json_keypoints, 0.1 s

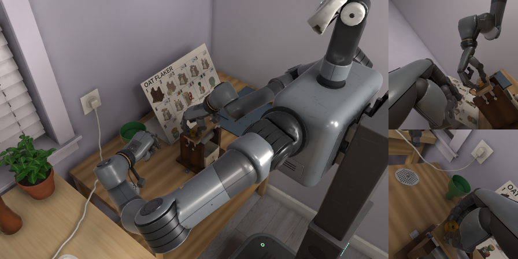R 454 66 192, 0 1 -100, 90 43 0, 18, tips 17 31 123, 25 65 124, 6 64 124, -14 42 57. L 459 240 245, 16 -65 -74, -18 72 -67, 0, tips 23 -44 80, 24 -48 124, 6 -44 75, -13 -40 67. Base. Camera -180 725 1090, 50 -52 -69, -72 -69 0
{"right": {"points": [454.3, 64.8, 311.6, 436.8, 57.4, 191.7, 470.7, 73.6, 191.6], "thumb": [16.9, 30.7, 123.1], "index": [25.2, 65.3, 124.1], "middle": [5.6, 64.3, 124.3], "ring": [-13.5, 42.4, 56.7]}, "left": {"points": [439.8, 318.5, 334.5, 457.1, 247.6, 238.7, 460.8, 233.2, 252.1], "thumb": [23.3, -44.2, 80.3], "index": [23.5, -47.8, 124.0], "middle": [5.6, -43.9, 74.8], "ring": [-13.1, -40.3, 66.8]}, "base": [0.0, 0.0, 0.000]}

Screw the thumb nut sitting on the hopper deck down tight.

{"right": {"points": [455.3, 67.4, 311.6, 444.2, 67.8, 191.6, 466.8, 67.1, 191.6], "thumb": [19.9, 50.1, 116.1], "index": [24.2, 55.8, 121.1], "middle": [5.6, 53.9, 119.9], "ring": [-13.3, 41.7, 56.9]}, "left": {"points": [440.4, 319.1, 334.1, 457.7, 248.1, 238.3, 461.4, 233.8, 251.7], "thumb": [23.3, -44.7, 80.0], "index": [23.6, -46.9, 123.8], "middle": [5.6, -43.3, 75.1], "ring": [-13.0, -39.8, 66.3]}}
